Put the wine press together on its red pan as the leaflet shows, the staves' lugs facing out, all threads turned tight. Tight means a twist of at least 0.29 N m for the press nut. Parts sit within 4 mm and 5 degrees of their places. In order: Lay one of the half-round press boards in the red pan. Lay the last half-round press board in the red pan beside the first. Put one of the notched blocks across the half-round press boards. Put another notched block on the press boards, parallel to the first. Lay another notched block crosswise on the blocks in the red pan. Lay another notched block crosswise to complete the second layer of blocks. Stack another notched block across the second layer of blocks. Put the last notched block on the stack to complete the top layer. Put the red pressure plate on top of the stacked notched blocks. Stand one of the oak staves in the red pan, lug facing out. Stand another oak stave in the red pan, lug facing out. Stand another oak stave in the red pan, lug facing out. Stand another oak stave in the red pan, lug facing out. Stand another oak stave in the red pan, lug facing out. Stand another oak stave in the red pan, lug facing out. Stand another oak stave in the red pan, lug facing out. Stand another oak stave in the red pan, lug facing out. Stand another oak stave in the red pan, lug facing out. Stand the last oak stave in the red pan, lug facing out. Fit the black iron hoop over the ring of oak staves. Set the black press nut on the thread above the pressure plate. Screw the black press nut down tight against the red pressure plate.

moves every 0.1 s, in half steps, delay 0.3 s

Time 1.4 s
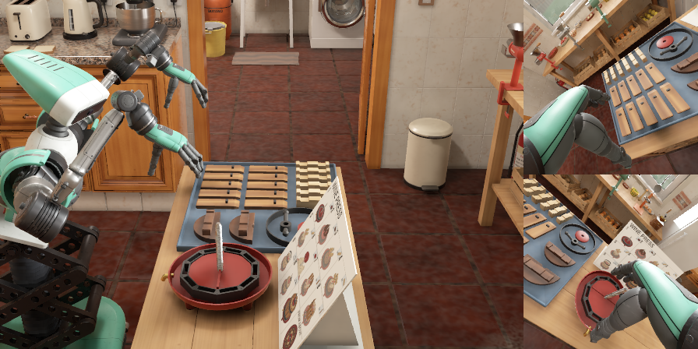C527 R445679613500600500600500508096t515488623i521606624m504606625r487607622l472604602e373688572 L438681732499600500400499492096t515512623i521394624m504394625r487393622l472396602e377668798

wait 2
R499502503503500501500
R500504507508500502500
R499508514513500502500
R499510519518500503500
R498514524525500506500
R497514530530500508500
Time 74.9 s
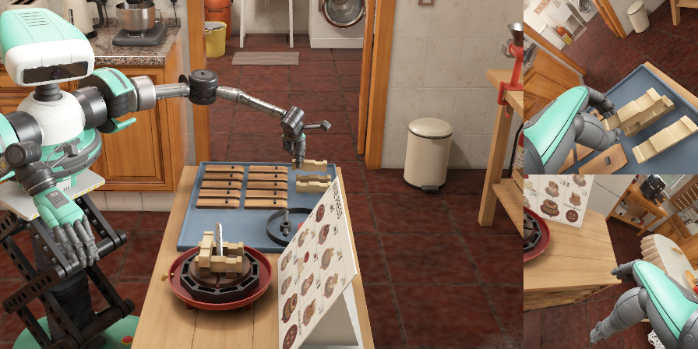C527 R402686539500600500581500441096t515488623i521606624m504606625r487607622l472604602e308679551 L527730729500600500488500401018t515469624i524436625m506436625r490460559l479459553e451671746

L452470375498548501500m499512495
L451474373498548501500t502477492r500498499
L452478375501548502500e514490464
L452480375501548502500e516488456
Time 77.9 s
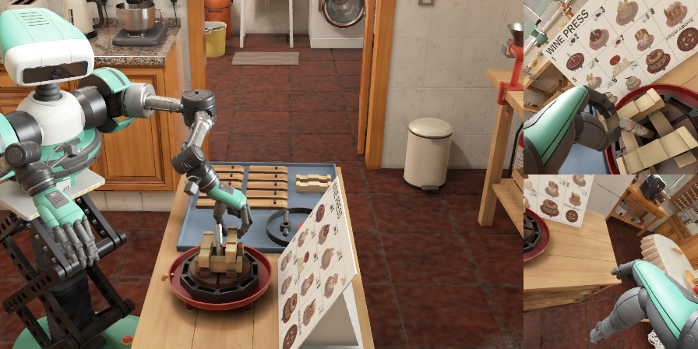C527 R402686539500600500581500441096t515488623i521606624m504606625r487607622l472604602e308679551 L482716599500600500400500502018t515470624i524436625m506436625r490457556l478458551e454666686

L500512500
L500512500
L500510500
L498510501
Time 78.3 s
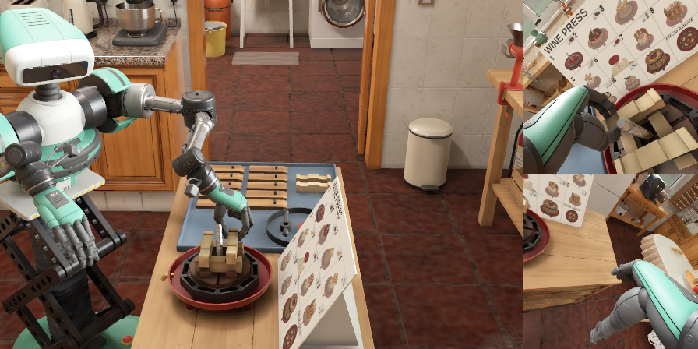C527 R402686539500600500581500441096t515488623i521606624m504606625r487607622l472604602e308679551 L482718599500600499400500501018t515470624i524436625m506436625r490457556l478458551e454667686

L498508501
Lt504476492
L501504502
hold
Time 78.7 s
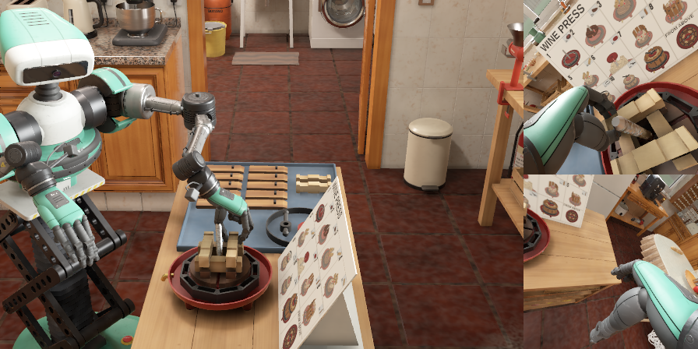C527 R402686539500600500581500441096t515488623i521606624m504606625r487607622l472604602e308679551 L482720599500600499400500502018t515470624i524436625m506436625r490457556l478458551e454668686

L500500500
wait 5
Lt503478492m499511495
L501498502t501490497i499505498m500505498
Lt500501500i500499500m501500500
L500494500t500501500m500499500
L500480500t500501500i500498500m500498500
L502468503t500501500i500498500m500498500
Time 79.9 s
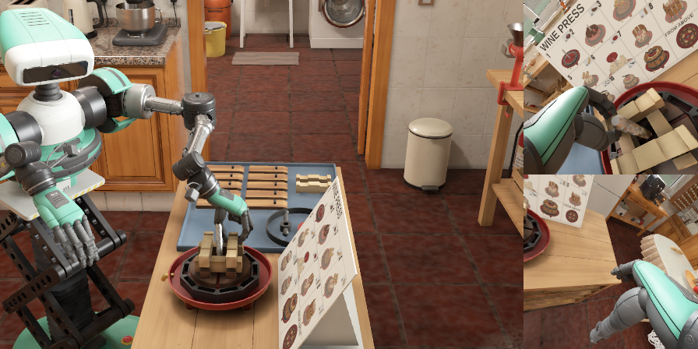C527 R402686539500600500581500441096t515488623i521606624m504606625r487607622l472604602e308679551 L482720599500600499400500502020t515471624i524436625m507436625r490457556l478458551e455668686

L508468521t500503500i500496500m500496500
L516476544500496500500t500504500i500497500m500497500r500501501l500500501
L532490574500490500500t500503500r500502504l501502503
L543500598500484500500l501502505e522498585
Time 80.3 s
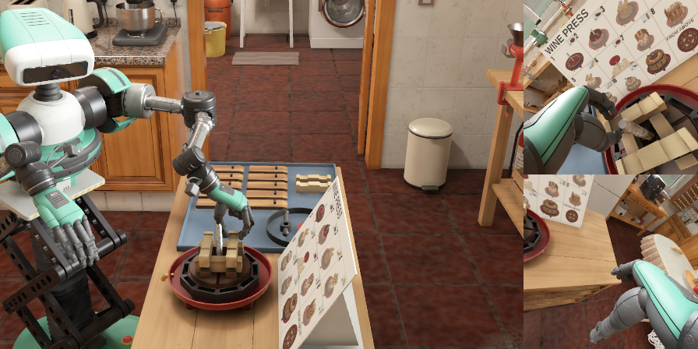C527 R402686538500600500581500441096t515488623i521606624m504606625r487607622l472604602e308679551 L482716600500600499400500502024t515473624i524433625m507434625r490457556l478458551e455667686

L549510615500474500500r500501506l500501503e518500587
L550512621501462502500l500500502e512502583
L551516623501454502500r500501504l500500502e507508575
L552518620503448501500r500500502e502508563
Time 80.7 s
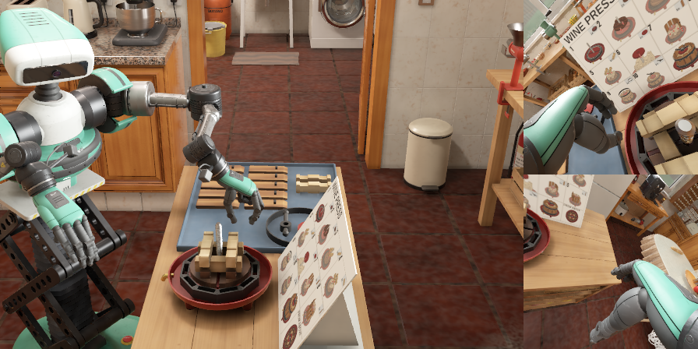C527 R402686539500600500581500441096t515488623i521606624m504606625r487607622l472604602e308679551 L489714616501600499400500493030t515476624i524431625m507431625r490459560l479460555e458666698

L552520620503446501500r500500502l500500502e499508558
L553520622501446502500r500500502l500500502e497508558
L553522622501448502500e494510557
L553520622502448499500e494510552
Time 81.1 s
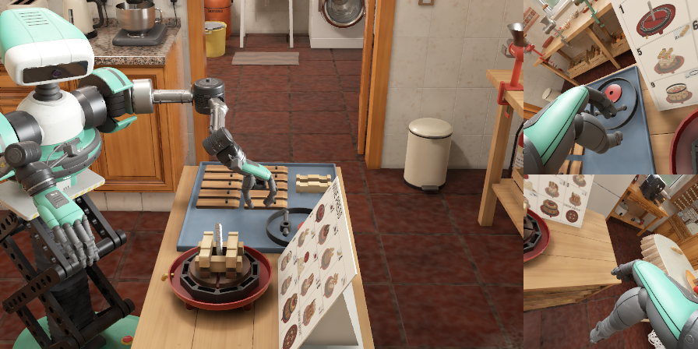C527 R402686539500600500581500441096t515488623i521606624m504606625r487607622l472604602e308679551 L499717641501600499408500461030t515476624i524431625m507431625r490460564l478460557e459667714

L550522621502446499500l501501501e492508546
L550524621501446502500e493508539
L552522620501446502500
L552524620502448499500
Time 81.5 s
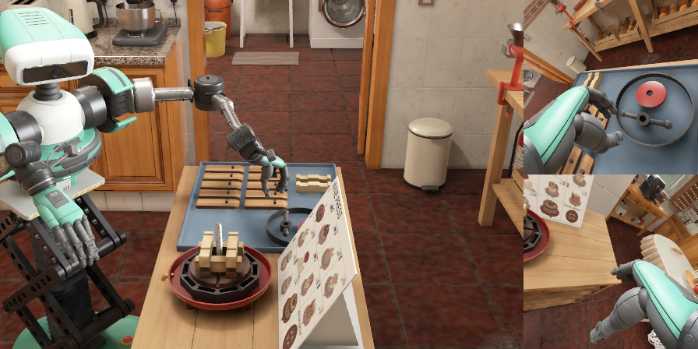C527 R402686539500600500581500441096t515488623i521606624m504606625r487607622l472604602e308679551 L509722667501600500429500430030t515476624i524431625m507431625r490460566l478460559e458669726

L552524620502448499500
L552526620500448500500
L549528620500454500500e495504512
L548530618500462500500
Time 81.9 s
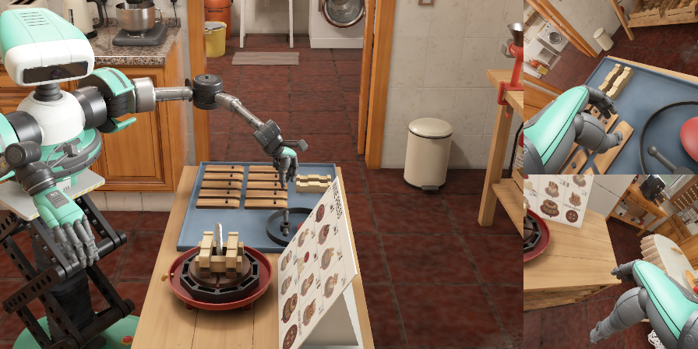C527 R402686539500600500581500441096t515488623i521606624m504606625r487607622l472604602e308679551 L519727692500600500461500408030t515476624i524431625m507431625r490460566l479461560e456671734

L546528610502472499500
L540530597502482499500
L530528568501492497500
L520522542
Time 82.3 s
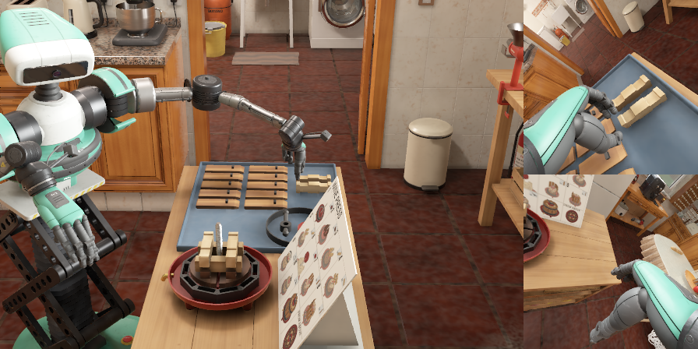C527 R402686539500600500581500441096t515488623i521606624m504606625r487607622l472604602e308679551 L529733717499600500491500400030t515476624i524431625m507431625r490460566l479461560e455672737

L510512517
L503504505500500500500
hold
hold
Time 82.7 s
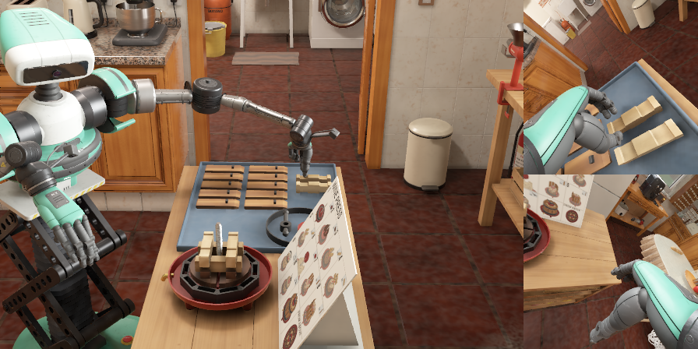C527 R402686539500600500581500441096t515488623i521606624m504606625r487607622l472604602e308679551 L534738731500600500497500400030t515476624i524431625m507431625r490460566l479461560e455675736

L500512500
L500526500502500499500
L500534500
L500530500
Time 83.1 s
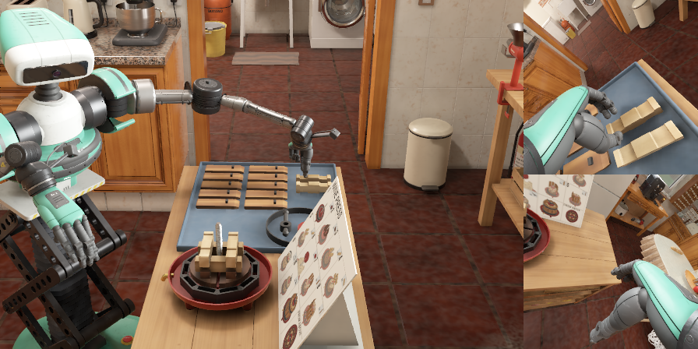C527 R402686539500600500581500441096t515488623i521606624m504606625r487607622l472604602e308679551 L534739731500600500497500400030t515476624i524431625m507431625r490460566l479461560e455675736

L499518498
hold
hold
hold
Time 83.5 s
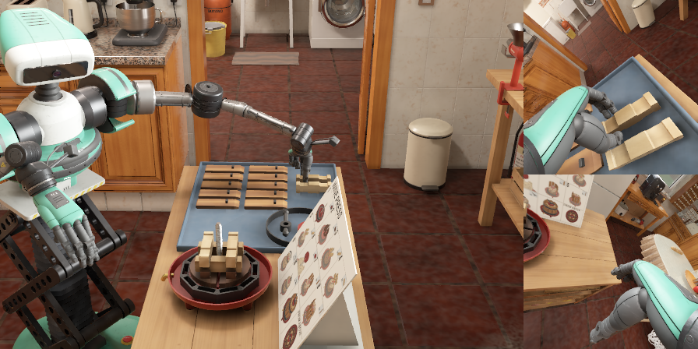C527 R402686539500600500581500441096t515488623i521606624m504606625r487607622l472604602e308679551 L534745731500600501497501400030t515476624i524431625m507431625r490460566l479461560e455677734

Lt500495500i500504500m499505500
hold
Lt500495500m500505500
Lt500496500i500504500m500505500
Lt500501500m500499500
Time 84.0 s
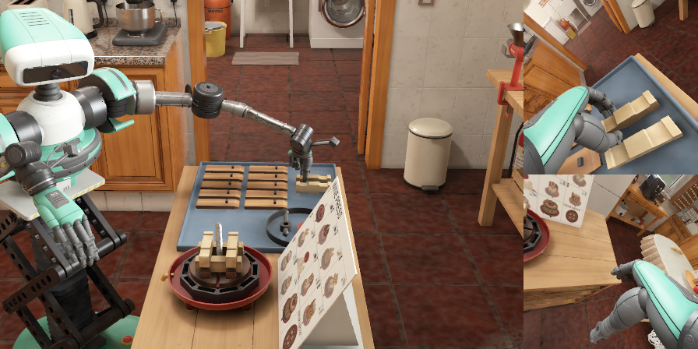C527 R402686539500600500581500441096t515488623i521606624m504606625r487607622l472604602e308679551 L534745731500600501497501400026t515474624i524433625m506434625r490460566l479461560e455678734

Lt500498499i499499500m500501499
Lt501486496i499504499m500506497r500500498l500499499
Lt502474491i498510497m499512495r500500497l500500497
Lt503467487i498516495m499516493
Lt503469487m499517493r500500497l501500497
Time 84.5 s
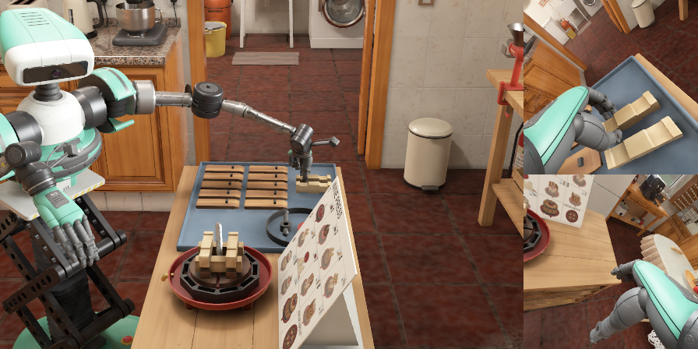C527 R402686539500600500581500441096t515488623i521606624m504606625r487607622l472604602e308679551 L534745731500600501497501400023t515473625i524435625m506435625r490460566l479461560e455678734

L498490501i498516494r500500497
L499474498t503470488i498515495l501499498
L493452483500506500500t503472489i498514495m500515493r499500497l500500498
L482434457500514500500t502474490i498513496m500514494l500500498e495468524
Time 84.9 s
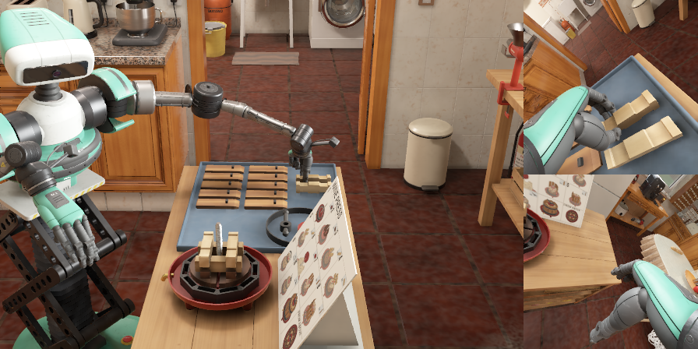C527 R402686539500600500581500441096t515488623i521606624m504606625r487607622l472604602e308679551 L534745731500600501497501400018t515469624i524436625m506437625r491460563l479461557e455678734

L469428430500528500500t502476491i498512496m499513495r500499497l500500498
L458432409500546500500t502477492i498511497m499512495l500499498
L456444401500560500500t502478492i498510496r500499498
L457458402501568502500t502479493i499510497r499499498l500499499
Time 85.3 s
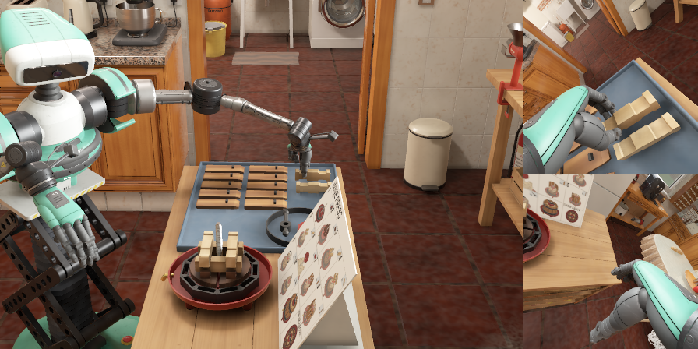C527 R402686539500600500581500441096t515488623i521606624m504606625r487607622l472604602e308679551 L533737727501600501493501400018t515470624i524436625m507437625r490460560l479461554e455674738

L461468409501572502500t501480493m499511495l500499499
L463470413498574501500t501479493r500499499
L461474414498574501500
L461476414500574500500e494488513
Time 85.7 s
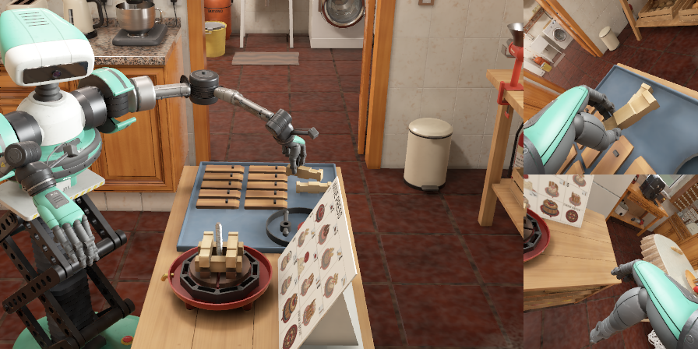C527 R402686539500600500581500441096t515488623i521606624m504606625r487607622l472604602e308679551 L525725707501600501455501411018t516470624i523436625m506437625r490459557l479459552e452670744

L463478413500574500500t502478492m500512495r500499499
L463478413500572500500
L461482414499572503500
L461482414498574501500t502477491i498511496
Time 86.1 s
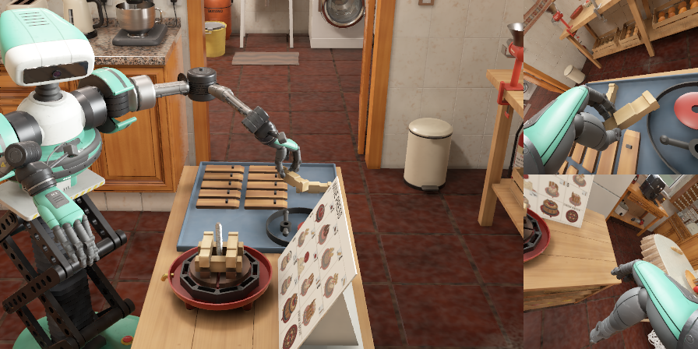C527 R402686539500600500581500441096t515488623i521606624m504606625r487607622l472604602e308679551 L517720689501600501416501446019t515470624i524436625m506437625r490458556l478459551e450668747

L463482413498574501500
L463484413498572501500
L463484413498572501500t502475491i498512496m500513495e509492481
L463486413500574500500t502474490m499514494e510492478
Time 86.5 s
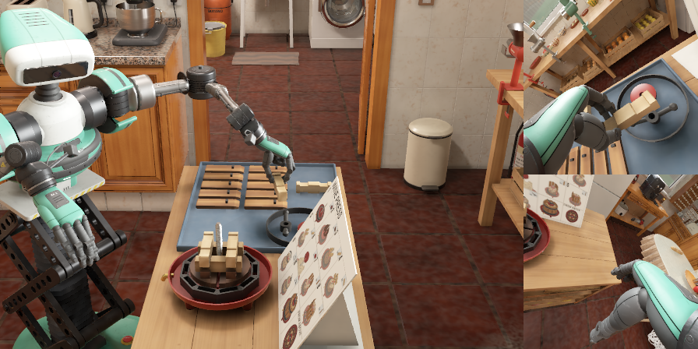C527 R402686539500600500581500441096t515488623i521606624m504606625r487607622l472604602e308679551 L510716670500600501400500495018t516470624i524436625m506437625r490457556l478459551e450668748

L462486411498574501500t502473490i498513496m499514494e512494472
L462488411498572501500
L464488410498572501500t502474490m500513494
L464490410498574501500
